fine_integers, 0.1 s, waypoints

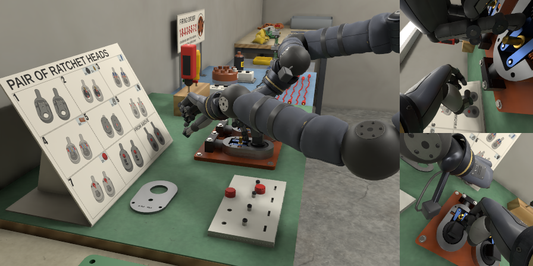R 502 -144 46, 4 14 -99, 96 -29 0, 0, tips 21 44 80, 17 47 124, 6 44 74, -10 41 66, -22 38 59. L 663 -171 60, 68 -25 -69, 10 96 -26, 5, tips 18 -33 106, 18 -62 108, 7 -44 74, -10 -40 66, -22 -39 59. Base. Camera 681 778 422, -6 -93 -37, -100 6 0
50162,-14356,4597,-24523,-18135,-1757,0,2078,4439,8042,1750,4711,12431,595,4361,7429,-966,4054,6615,-2223,3850,5931,66335,-17123,6003,-89,23565,-3536,459,1796,-3308,10637,1780,-6169,10831,668,-4366,7393,-960,-4038,6597,-2171,-3940,5911,0,0,0

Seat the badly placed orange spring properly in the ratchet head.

50142,-14544,4601,-24421,-18209,-1643,0,2076,4441,8075,1728,4838,12468,580,4394,7448,-983,3987,6690,-2220,3851,5922,66389,-17119,6097,-112,23588,-3527,495,1756,-3173,10579,1767,-6166,10831,666,-4309,7315,-961,-4038,6609,-2150,-3912,5904,1,0,-1
